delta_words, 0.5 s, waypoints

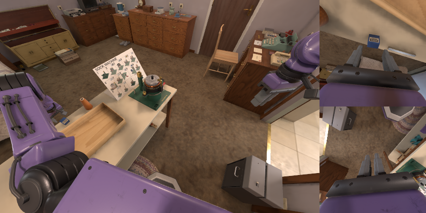R 398 327 279, 0 100 0, -99 0 -16, 14. L -697 627 397, -31 94 13, -40 0 -92, 58. Base. Head 18 52. Camera 1477, 0 79 61, 100 0 0

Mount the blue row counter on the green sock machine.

R right 1 L left 6 down 57 away 2 tipaway 0 B500500500
